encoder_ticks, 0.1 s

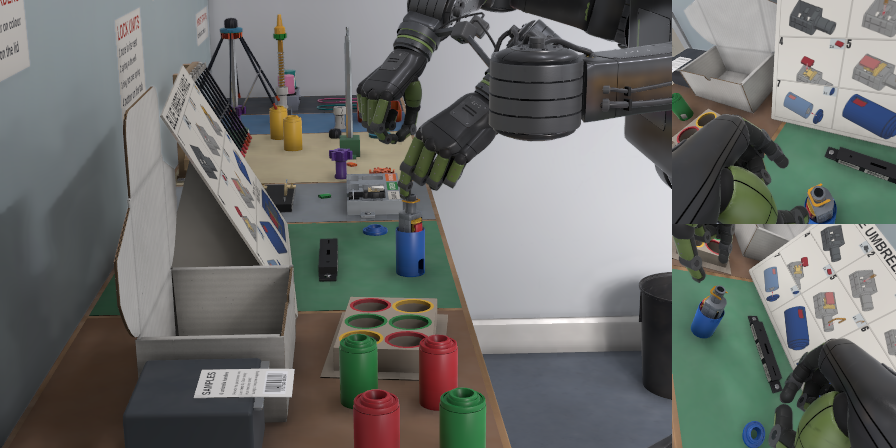R joints 104 52 -99 120 -97 54 -152, 439 -108 140, 0 0 -100, 70 71 0, 0, tips 17 38 106, 19 56 107, 6 43 74, -10 40 66, -21 39 59. L joints 90 34 -90 137 49 -110 151, 414 94 129, 33 -31 -89, -69 -72 -1, 26, tips 15 -18 124, 16 -75 126, 6 -43 74, -10 -41 66, -21 -39 59. Torso joints 277. Base. Camera 504 1505 486, 2 -96 -28, -100 -1 -2
3237,2635,921,3416,940,2661,321,0,17,38,106,19,56,107,6,43,74,-10,40,66,-21,39,59,3074,2430,1028,3607,2611,795,3763,26,15,-18,124,16,-75,126,6,-43,74,-10,-41,66,-21,-39,59,277,0,0,2048

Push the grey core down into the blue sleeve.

3239,2635,922,3415,943,2663,320,0,18,38,106,19,56,107,6,43,74,-10,40,66,-21,39,60,3154,2444,1006,3564,2719,830,3671,26,15,-19,124,16,-76,126,6,-43,74,-10,-41,66,-21,-39,60,274,0,0,2048
